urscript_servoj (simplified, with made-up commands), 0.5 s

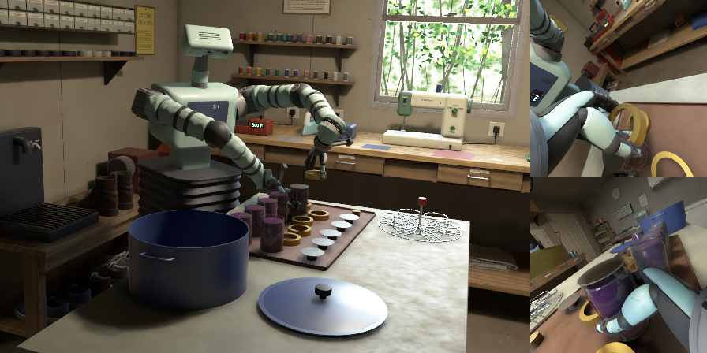R joints 92 -1 -113 76 56 -112 -114, 533 111 43, 79 50 -34, 54 -84 0, 56, tips 13 3 105, 20 71 105, 6 73 105. L joints 108 27 -122 44 -87 135 -37, 542 165 147, 1 0 -100, 98 -22 1, 66, tips 13 -2 105, 20 -80 106, 5 -80 105. Torso joints 239. Base. Camera 1898 -1203 571, -75 63 -23, 63 77 5
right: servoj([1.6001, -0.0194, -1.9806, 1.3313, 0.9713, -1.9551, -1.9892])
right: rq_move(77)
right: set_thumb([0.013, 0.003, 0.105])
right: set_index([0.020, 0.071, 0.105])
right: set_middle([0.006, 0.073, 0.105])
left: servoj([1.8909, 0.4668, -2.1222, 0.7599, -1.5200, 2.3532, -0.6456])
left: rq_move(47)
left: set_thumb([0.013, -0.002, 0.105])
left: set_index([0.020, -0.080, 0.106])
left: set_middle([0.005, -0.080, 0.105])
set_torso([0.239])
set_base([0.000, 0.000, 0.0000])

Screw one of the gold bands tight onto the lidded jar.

right: servoj([1.6005, -0.0181, -1.9808, 1.3333, 0.9704, -1.9535, -1.9892])
right: rq_move(124)
right: set_thumb([0.014, 0.025, 0.105])
right: set_index([0.019, 0.057, 0.104])
right: set_middle([0.005, 0.057, 0.102])
left: servoj([1.8182, 0.6069, -1.8270, 0.9224, -1.2153, 2.0192, 0.3245])
left: rq_move(94)
left: set_thumb([0.014, -0.028, 0.103])
left: set_index([0.019, -0.068, 0.107])
left: set_middle([0.005, -0.065, 0.104])
set_base([0.000, 0.000, -0.0001])
